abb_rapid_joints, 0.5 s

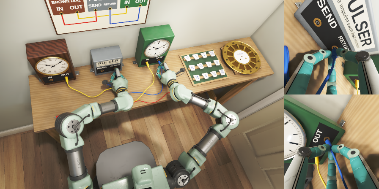R joints 127 63 -117 116 -154 60 59, 629 -341 45, 94 0 -35, -35 1 -94, 2, tips 0 -13 145, 6 5 146, -5 4 146. L joints 124 2 -114 96 -155 83 83, 645 -70 46, 94 -7 -35, 35 -2 94, 6, tips 0 20 146, 6 -4 145, -6 -3 145. Torso joints 57. Base. Camera 87 99 995, 37 -26 -89, -30 -94 14
T_ROB_R: MoveAbsJ [127.1,62.8,-117.2,115.8,-153.8,60.3,58.7], vmax, fine, tool0;
T_ROB_R: g_MoveTo 1.7;
T_ROB_R: Set_thumb [0.0,-12.6,145.1];
T_ROB_R: Set_index [5.9,4.7,146.2];
T_ROB_R: Set_middle [-5.1,3.8,145.8];
T_ROB_L: MoveAbsJ [124.4,2.2,-113.7,96.1,-154.8,82.7,83.3], vmax, fine, tool0;
T_ROB_L: g_MoveTo 6.3;
T_ROB_L: Set_thumb [0.0,19.9,145.6];
T_ROB_L: Set_index [6.1,-3.6,145.5];
T_ROB_L: Set_middle [-5.8,-2.8,145.4];
Set_torso [57.1];
Set_base [0.0,0.0,0.0];

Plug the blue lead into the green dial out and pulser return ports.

T_ROB_R: MoveAbsJ [127.0,62.6,-117.3,115.4,-153.3,60.2,58.4], vmax, fine, tool0;
T_ROB_R: g_MoveTo 0.0;
T_ROB_R: Set_thumb [0.0,-7.1,143.1];
T_ROB_R: Set_index [-3.8,-1.8,139.8];
T_ROB_R: Set_middle [3.8,-2.5,139.5];
T_ROB_L: MoveAbsJ [123.7,2.1,-114.1,96.2,-155.5,82.8,83.8], vmax, fine, tool0;
T_ROB_L: g_MoveTo 0.0;
T_ROB_L: Set_thumb [0.0,12.9,142.6];
T_ROB_L: Set_index [-2.2,0.9,140.0];
T_ROB_L: Set_middle [3.6,1.9,139.9];
Set_base [0.1,0.0,0.0];
